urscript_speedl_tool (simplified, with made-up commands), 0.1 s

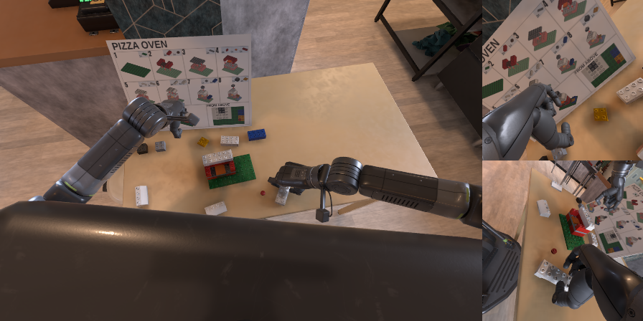R 138 668 190, 0 100 1, -93 0 37, 16, tips 17 25 107, 17 68 108, 7 44 74, -10 40 66, -22 39 60. L -196 600 383, 0 100 0, -5 0 -100, 22, tips 17 -21 107, 17 -72 108, 7 -44 74, -10 -40 66, -21 -39 60. Base. Head 5 66. Camera 693, 0 92 40, 100 0 0

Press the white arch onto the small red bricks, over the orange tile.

right: speedl(in_tool([0.002, 0.004, 0.030, 0.00, 0.00, 0.00]), a=5)
right: rq_move(222)
right: set_thumb([0.000, 0.000, 0.000])
right: set_index([0.010, -0.027, 0.000])
right: set_middle([0.000, 0.000, 0.000])
right: set_ring([0.000, 0.000, 0.000])
right: set_little([0.000, 0.000, 0.000])
left: speedl(in_tool([0.000, 0.000, 0.000, 0.00, 0.00, 0.00]), a=5)
left: rq_move(197)
left: set_thumb([0.000, 0.000, 0.000])
left: set_index([0.000, 0.000, 0.000])
left: set_middle([0.000, 0.000, 0.000])
left: set_ring([0.000, 0.000, 0.000])
left: set_little([0.000, 0.000, 0.000])
set_base([0.000, 0.000, 0.00])
set_head([0.00, 0.00])
